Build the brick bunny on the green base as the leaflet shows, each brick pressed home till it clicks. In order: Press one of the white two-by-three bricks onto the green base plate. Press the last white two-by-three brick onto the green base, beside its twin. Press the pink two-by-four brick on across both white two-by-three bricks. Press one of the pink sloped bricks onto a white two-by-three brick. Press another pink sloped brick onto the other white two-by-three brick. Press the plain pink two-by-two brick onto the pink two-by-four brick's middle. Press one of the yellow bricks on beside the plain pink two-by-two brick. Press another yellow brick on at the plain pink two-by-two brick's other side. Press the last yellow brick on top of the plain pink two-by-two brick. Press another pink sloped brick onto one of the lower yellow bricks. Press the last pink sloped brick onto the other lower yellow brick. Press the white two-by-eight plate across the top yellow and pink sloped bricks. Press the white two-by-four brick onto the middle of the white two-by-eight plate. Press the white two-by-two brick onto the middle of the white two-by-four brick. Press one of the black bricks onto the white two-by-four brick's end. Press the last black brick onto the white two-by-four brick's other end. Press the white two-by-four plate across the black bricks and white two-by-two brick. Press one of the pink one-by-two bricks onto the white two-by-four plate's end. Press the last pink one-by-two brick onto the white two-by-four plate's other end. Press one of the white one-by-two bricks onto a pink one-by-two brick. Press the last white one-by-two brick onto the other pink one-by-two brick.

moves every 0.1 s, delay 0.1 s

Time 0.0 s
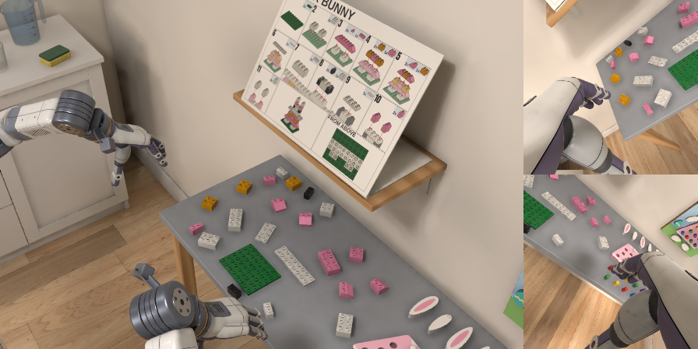C541 R484731402500600500580500560096t515488623i521606624m504606625r487607622l472604602e484719315 L431722506500600500420500440096t515512623i521394624m504394625r487393622l472396602e345712524

hold
B501500496
B504500486
B509500472
B513500458
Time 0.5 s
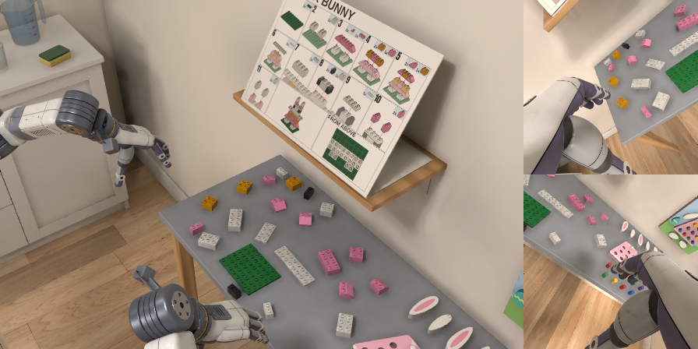C541 R485730400500600500582500558096t515488623i521606624m504606625r487607622l472604602e483719314 L435722504500600500418500442096t515512623i521394624m504394625r487393622l472396602e348712524

B517501447
B520502438
B522502432
B523503428
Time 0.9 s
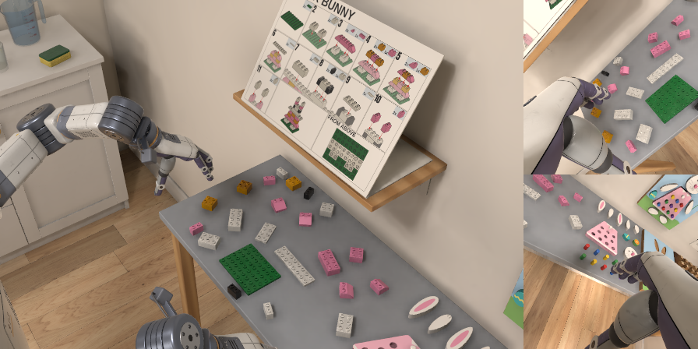C541 R492731383500600500590500543096t515488623i521606624m504606625r487607622l472604602e477719300 L461722495500600500410500457096t515512623i521394624m504394625r487393622l472396602e375712529

B523505426
B522507428
B520507432
B517507440
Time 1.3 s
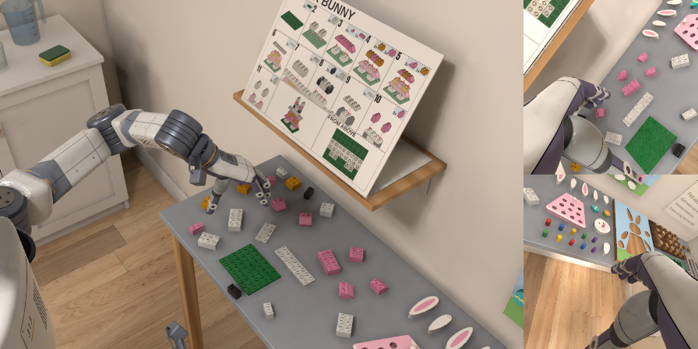C541 R496731361500600500597500522096t515488623i521606624m504606625r487607622l472604602e463719283 L490722477500600500403500478096t515512623i521394624m504394625r487393622l472396602e414712529

B514507450
B511505461
B507504474
B503502488
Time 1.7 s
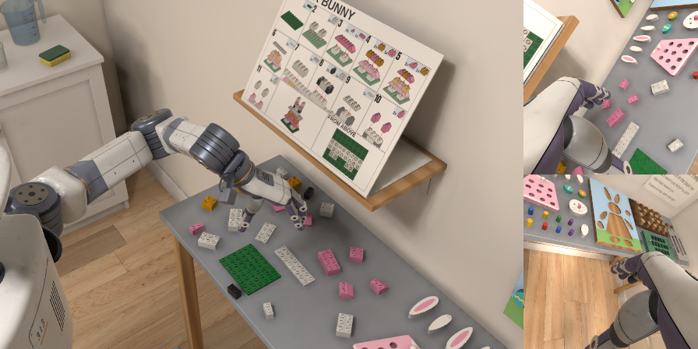C541 R495731348500600500600500508096t515488623i521606624m504606625r487607622l472604602e450719275 L506722464500600500400500492096t515512623i521394624m504394625r487393622l472396602e440712525

hold
hold
hold
hold
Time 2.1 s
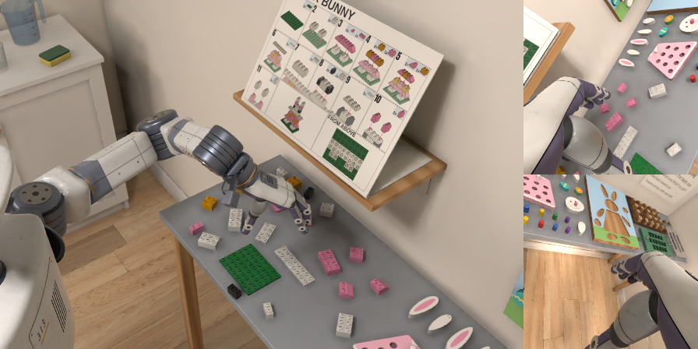C541 R495731347500600500600500507096t515488623i521606624m504606625r487607622l472604602e448719274 L507722463500600500400500493096t515512623i521394624m504394625r487393622l472396602e444712525

hold
Li499500500m500504500
Li498500500m500524497r500516501l500505502
Li496500500m501550480r500543492l502529507
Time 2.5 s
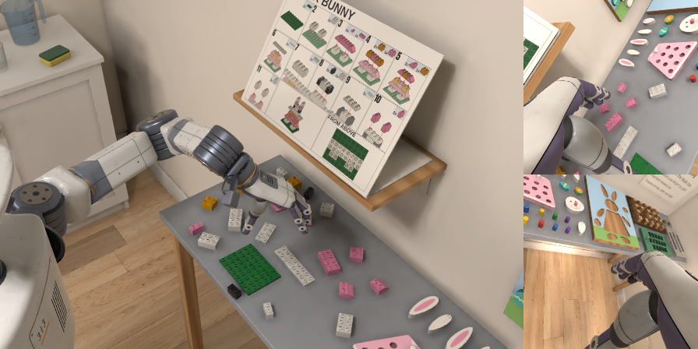C541 R495731347500600500600500507096t515488623i521606624m504606625r487607622l472604602e448719274 L507722463500600500400500493096t515512623i521394624m504397625r487394622l472396602e444712525

Li495500500m502555456r502562465l506558491
Lm502534457r503548448l507558463
Lm501513473l505533455
Ll501507467
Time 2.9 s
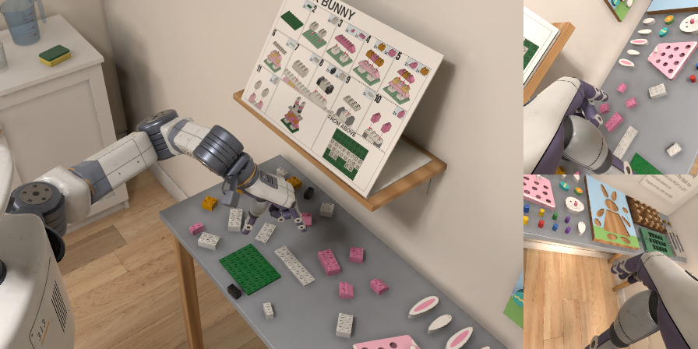C541 R495731347500600500600500507096t515488623i521606624m504606625r487607622l472604602e448719274 L507722463500600500400500493072t515512623i516396624m506455582r490460580l479460582e444712525

Lm500501495l500500489
Lt500497501i500503501r500499495l500500495
L504505499500501500500t500488501i500512501
L509512497500502500500t500489501i500512501
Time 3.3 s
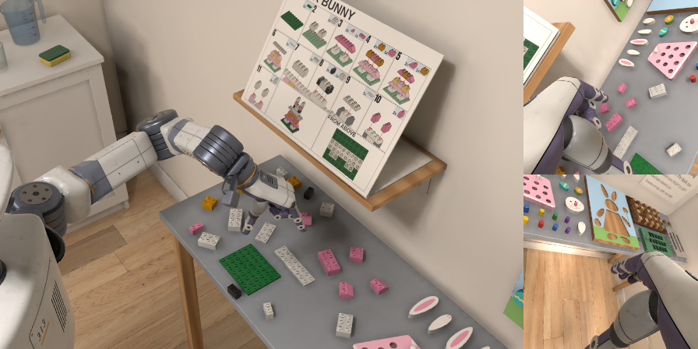C541 R495731347500600500600500507096t515488623i521606624m504606625r487607622l472604602e448719274 L507722463500600500400500493069t515511623i515398625m506456575r490460568l479462561e444712525

L517525494500504500500t500487500i500511499
L524537492500505500500t500489500i500510500
L529544491500506500500t500487500i500511500
L532543489500507500500t500487500i500512500
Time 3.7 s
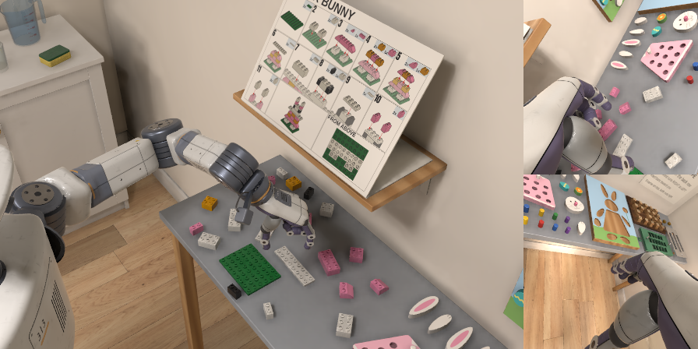C541 R495731347500600500600500507096t515488623i521606624m504606625r487607622l472604602e448719274 L515734460499600500400499499044t515494624i515415626m506456575r490460566l478461560e445717523

L535541487500507500500t500499500i500501500
L537539485500507499500t500489499i500510499m500500498r500500499l501499499
L537539485500507499500t500498500i500503500m500500499r500501500l501500500
L537540485500507499500t500497500r500500501e515514480
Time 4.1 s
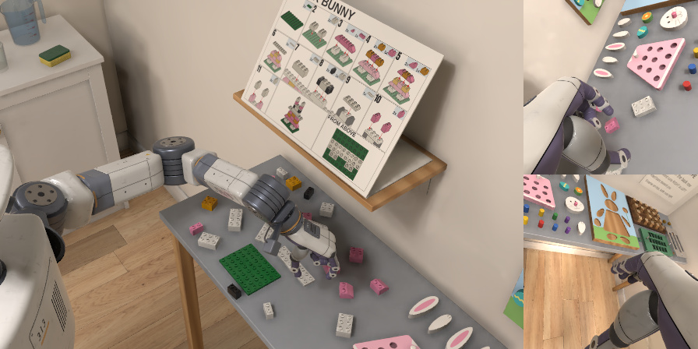C541 R495731347500600500600500507096t515488623i521606624m504606625r487607622l472604602e448719274 L529751455499600500400499509028t515484624i515425625m506456574r490460566l479461559e450725517

L533542486500507499500t500495499i500506499r499500500e514512480
L530542487500506499500t500499500i500499500m500500501r500499500e512514480
L523539489499505499500
L515533492499504499500
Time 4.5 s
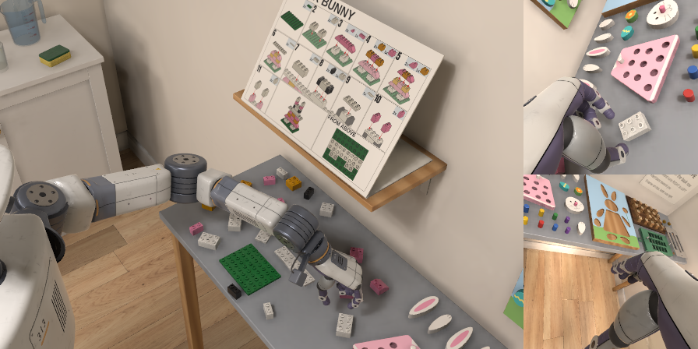C541 R495731347500600500600500507096t515488623i521606624m504606625r487607622l472604602e448719274 L543769449499600500402499518024t515481624i515427625m506456574r490460566l479461560e456730509

L508520496
L503508499
Lr500501500
hold
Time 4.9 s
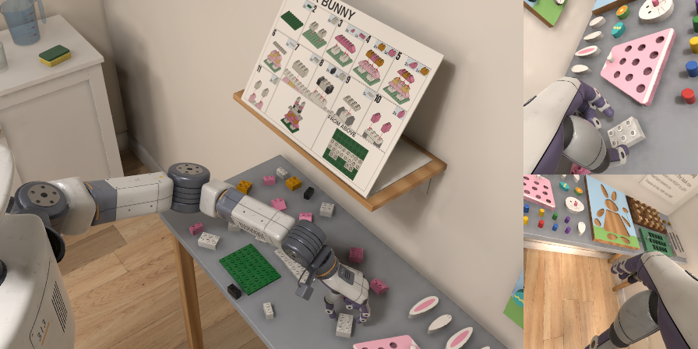C541 R495731347500600500600500507096t515488623i521606624m504606625r487607622l472604602e448719274 L546776448500600500402500521026t515482624i515425625m506456574r490459566l479461560e457734505

hold
L500508501501501500500
L500516501
L500518500
L500513500
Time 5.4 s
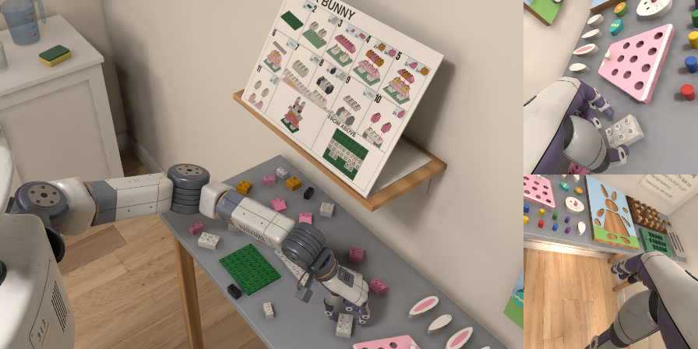C541 R495731347500600500600500507096t515488623i521606624m504606625r487607622l472604602e448719274 L546779448500600501402500522026t515482624i515425625m506456574r490460566l479461560e457736505

L500507500
hold
hold
hold
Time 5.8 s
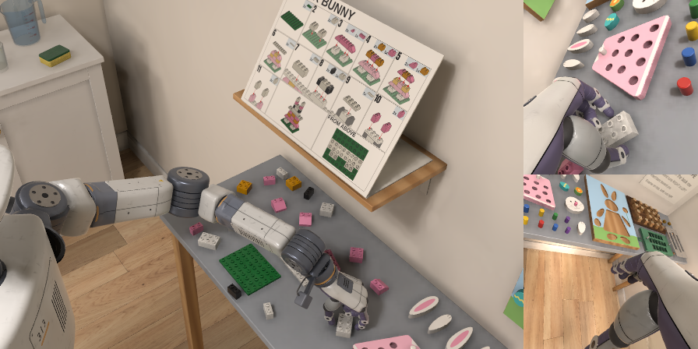C541 R495731347500600500600500507096t515488623i521606624m504606625r487607622l472604602e448719274 L546782448500600500402500522026t515482624i515425625m506456574r490460566l479461560e456737504

hold
L500502500
L500503500
L500504500
L500504500
L500504500
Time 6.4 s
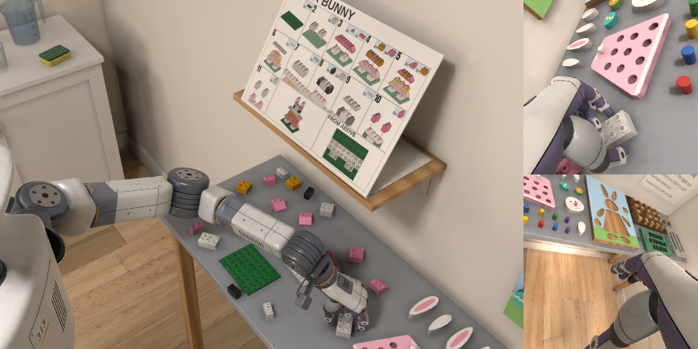C541 R495731347500600500600500507096t515488623i521606624m504606625r487607622l472604602e448719274 L546783448500600500402500522026t515482624i515425625m506456574r490460566l479461560e456738504

L500500500
hold
Li499500500
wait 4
L500496500
L500493500
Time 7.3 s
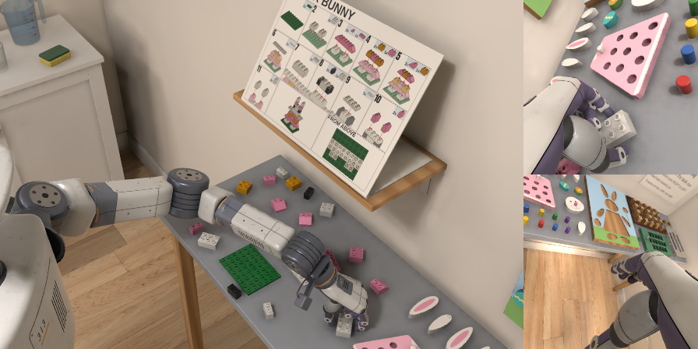C541 R495731347500600500600500507096t515488623i521606624m504606625r487607622l472604602e448719274 L546784448500600500402500522027t515482624i515425625m506456574r490460566l479461560e456738504

L500494500
hold
hold
Lt500494500i500506500
Lt500488500i501512500
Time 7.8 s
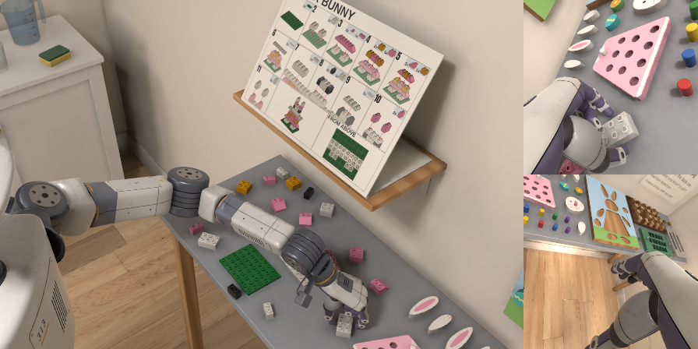C541 R495731347500600500600500507096t515488623i521606624m504606625r487607622l472604602e448719274 L546782448500600500402500522027t515482624i515424625m506456574r490460566l479461560e456737504

L500500501i501512500
Lt500489500i501511500
Lt500497499i500506499
L500500500t501488496i502514495m500500497r500500498l500500498
